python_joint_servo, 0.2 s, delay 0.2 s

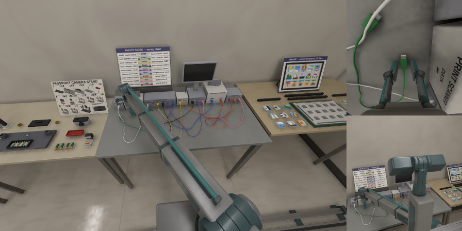R joints -28 86 214 219 -2 -88 -55, 833 414 874, 0 -4 -100, 99 -12 0, 31. Torso joints 669. Base. Camera 34 162 1659, 68 -7 -73, -10 -100 0
arm.servo_j([-0.496, 1.506, 0.214, 0.219, -0.037, -1.530, -0.953])
arm.gripper.move(0.031)
torso.move(0.669)
base.move(0.000, 0.000, 0.000)

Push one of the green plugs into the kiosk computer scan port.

arm.servo_j([-0.497, 1.505, 0.214, 0.219, -0.037, -1.528, -0.953])
arm.gripper.move(0.000)
